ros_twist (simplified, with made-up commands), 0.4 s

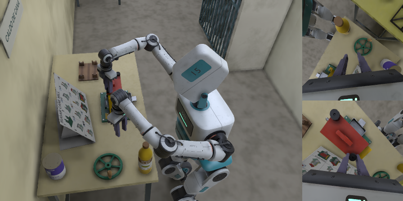R 465 -409 1024, 0 0 -100, -43 90 0, 27. L 478 -37 1077, 0 0 -100, 83 55 0, 39. Base. Camera 646 814 2251, -24 -63 -73, -95 31 4

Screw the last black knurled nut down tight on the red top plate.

right_twist: {linear: {x: 0.000, y: 0.000, z: -0.001}, angular: {x: 0.00, y: 0.00, z: 0.43}}
right_gripper: {position: 0.038}
left_twist: {linear: {x: 0.000, y: 0.000, z: 0.000}, angular: {x: 0.00, y: 0.00, z: 0.00}}
left_gripper: {position: 0.039}
cmd_vel: {linear: {x: 0.000, y: 0.000}, angular: {z: 0.000}}
